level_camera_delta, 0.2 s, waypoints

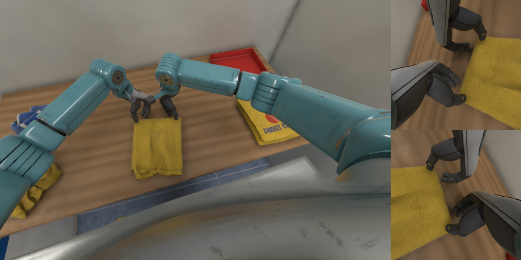R -91 525 356, 25 91 -34, -54 42 73, 32, tips 15 24 124, 21 71 126, 4 70 125. L -218 527 347, -19 91 -38, -41 -42 -81, 32, tips 15 -23 124, 21 -70 125, 4 -70 125. Base. Head -18 61. Camera 565, 0 88 48, 100 0 0

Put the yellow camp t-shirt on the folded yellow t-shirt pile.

R500512498500500500499t500500500i500500500m500500500 L501511498500500500501t500500500i500500500m500500500 B500500500
